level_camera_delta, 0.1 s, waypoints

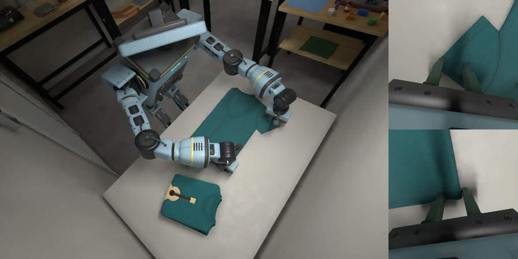R 28 892 291, -4 100 3, 79 5 -62, 37. L 313 891 525, 1 100 1, -78 0 62, 38. Base. Camera 1726, -12 86 50, 99 13 0

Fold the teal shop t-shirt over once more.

R498504501500500500490 L499502500500500500492 B500499500
